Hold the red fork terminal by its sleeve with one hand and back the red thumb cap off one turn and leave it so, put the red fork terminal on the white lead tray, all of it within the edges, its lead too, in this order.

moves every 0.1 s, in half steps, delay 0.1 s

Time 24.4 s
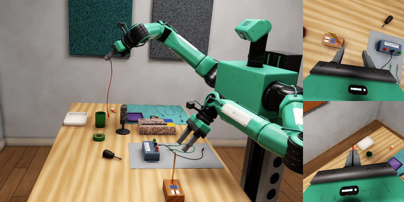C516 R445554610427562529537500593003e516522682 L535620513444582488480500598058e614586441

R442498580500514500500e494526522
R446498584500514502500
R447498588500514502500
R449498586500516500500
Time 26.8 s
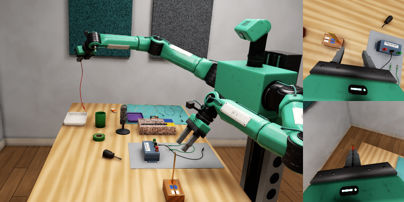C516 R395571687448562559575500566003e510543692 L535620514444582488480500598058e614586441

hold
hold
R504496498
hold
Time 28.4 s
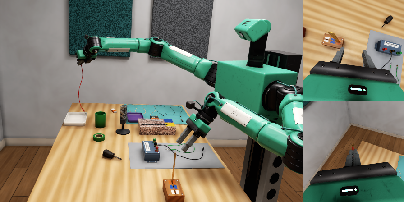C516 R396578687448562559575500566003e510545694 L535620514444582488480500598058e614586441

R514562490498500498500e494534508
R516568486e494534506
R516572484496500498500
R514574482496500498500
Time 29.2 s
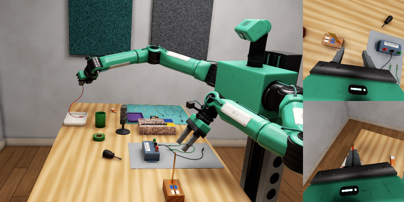C516 R399608681451565558576500565003e507557695 L535620514444582488480500598058e614586441

R494572478496506498500
R492570480498506498500e474528452
R488570482496506498500
R486568482496506498500
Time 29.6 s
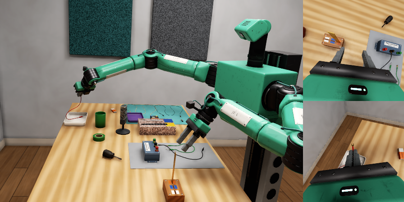C516 R397624677455568558579500562003e503563688 L534620514444582488480500598058e614586441

R484568486496504498500
R484564488498504498500
R486562492498502498500
R486560494498502498500
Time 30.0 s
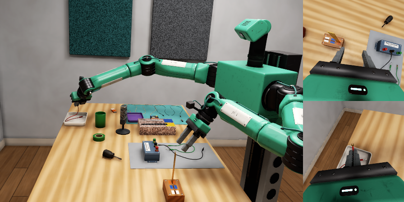C516 R393638674458570558581500559003e499571679 L535620514444582488480500598058e614586441

R486558496496500498500
R488554496
R492538498498500500500
R498524498
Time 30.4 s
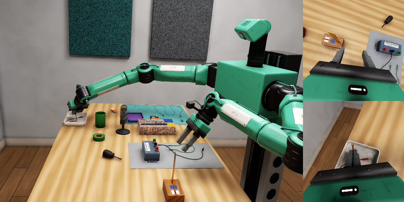C516 R390651673460572557581499558003e497580670 L535620513444582488480500598058e614586441

R500508498
hold
hold
R504496502
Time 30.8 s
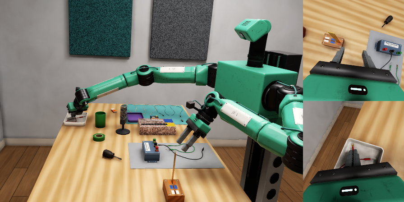C516 R389653673460572556581500558003e496583667 L535620513444582488480500598058e614586441

hold
hold
hold
hold
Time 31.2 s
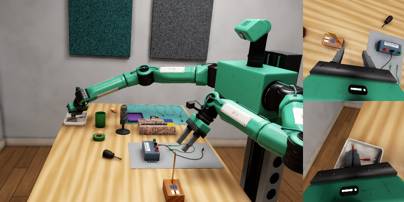C516 R389653673460572557581500558003e496583668 L535620513444582488480500598058e614586441

hold
hold
hold
hold
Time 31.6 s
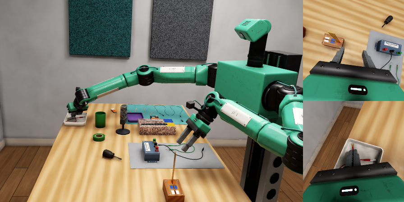C516 R389653673460572557581500558003e496583668 L535620513444582488480500598058e614586441

hold
hold
hold
hold
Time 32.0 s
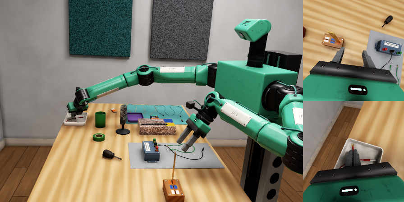C516 R389653673460572557581500558003e496583668 L535620513444582488480500598058e614586441

hold
hold
hold
hold
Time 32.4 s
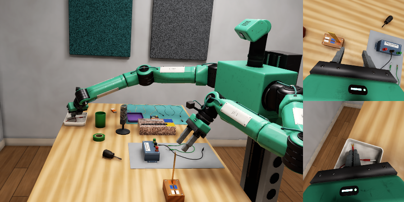C516 R389653673460572557581500558003e496583668 L535620513444582488480500598058e614586441

hold
R504496500500500500525
hold
hold
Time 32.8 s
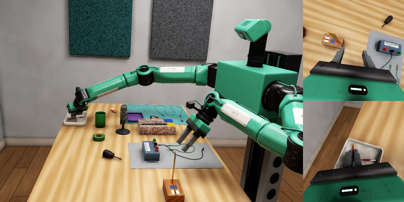C516 R389653673460572557581500558017e496583668 L535620513444582488480500598058e614586441

hold
hold
R502492500
R502484500
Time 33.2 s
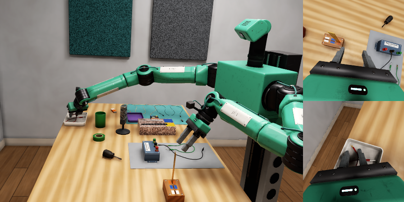C516 R389653673460572557581500558028e496583668 L535620513444582488480500598058e614586441

R504474498
R506462496500500500504
R510448492
R512434488500500500512
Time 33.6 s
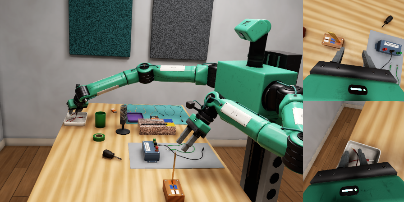C516 R389647673460572557581500558032e497580669 L535620514444582488480500598058e614586441

R518422480
R522416472500500500507
R522420472
R520432476
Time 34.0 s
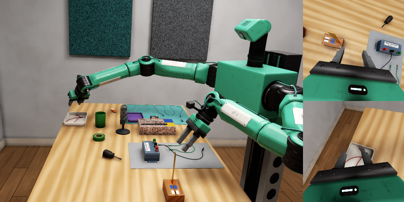C516 R393632668459572556581500559048e498571674 L535620513444582488480500598058e614586441

R514452484e502472496
R510470492
R506484496
R504494498500500500503
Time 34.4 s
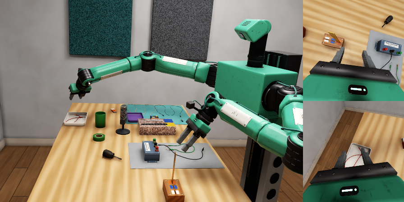C516 R395623665460572557581500558048e499564676 L535620513444582488480500598058e614586441

hold
hold
hold
hold
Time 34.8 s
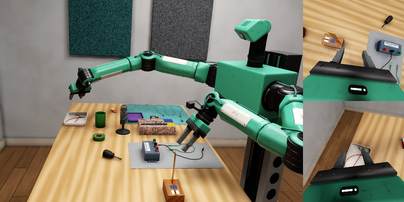C516 R395623665460572556581500559051e499564676 L535620513444582488480500598058e614586441

hold
hold
hold
hold
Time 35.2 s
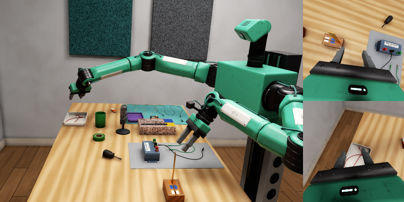C516 R395623665460572556581500559051e499564676 L535620513444582488480500598058e614586441

hold
hold
hold
hold
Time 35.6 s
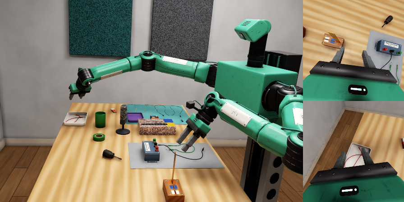C516 R395623665460572556581500559051e499564676 L535620513444582488480500598058e614586441

hold
hold
hold
hold
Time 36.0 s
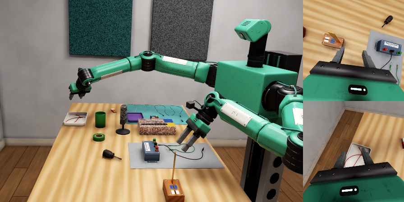C516 R395623665460572556581500559051e499564676 L535620513444582488480500598058e614586441

done
